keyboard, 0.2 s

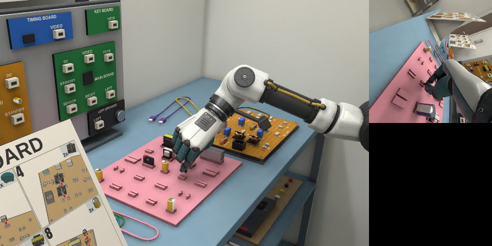R 14 448 783, -39 91 14, -52 -9 -85, 0, tips 15 36 124, 17 50 125, 6 44 66, -10 40 59, -21 40 54. Base. Camera 489, 1 40 92, 100 -3 0

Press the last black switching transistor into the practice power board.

> d13 r20 w13 e5 middle 0 0 -1 little 0 0 -1
